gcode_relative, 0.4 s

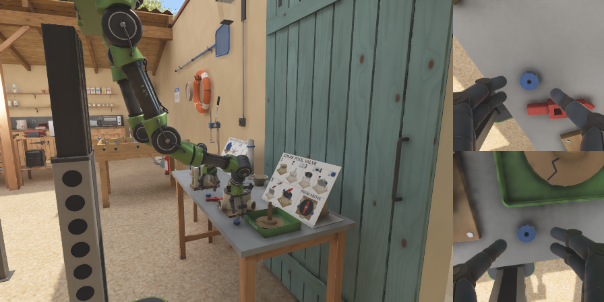R 517 -168 858, 0 -9 -100, 0 -100 9, 57, tips 0 -38 145, 12 37 146, -12 36 146. L 520 233 858, -7 5 -100, 82 -56 -8, 58, tips 0 38 145, 12 -37 147, -12 -37 147. Base. Camera 47 -1151 1329, 39 91 -17, 92 -40 -1

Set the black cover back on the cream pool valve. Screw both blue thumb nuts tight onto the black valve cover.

T1 G91 G1 X-1.0 Y1.3 Z-17.2 A0.0 B0.0 C0.0 S43.6
T1 M100 (thumb) 0.0 8.6 0.1
T1 M100 (index) 0.0 -8.3 0.0
T1 M100 (middle) 0.0 -7.3 0.0
T2 G91 G1 X0.2 Y0.2 Z-17.0 A0.0 B0.0 C0.0 S43.3
T2 M100 (thumb) 0.0 -8.4 0.0
T2 M100 (index) 0.0 8.3 0.0
T2 M100 (middle) 0.0 8.3 0.0
